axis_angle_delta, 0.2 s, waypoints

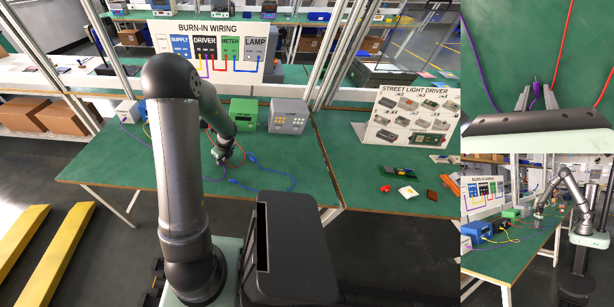R 41 -454 23, 17 -12 -98, -59 -81 0, 26. Base. Head -84 48. Camera -59 71 661, 7 -67 -74, -99 -10 0

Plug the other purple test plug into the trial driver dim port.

position: 0.0 0.0 -0.7; rotation: -0.98 -0.02 -0.18 0.1
base: 0.0 0.0 0.0
head: 0.2 0.0
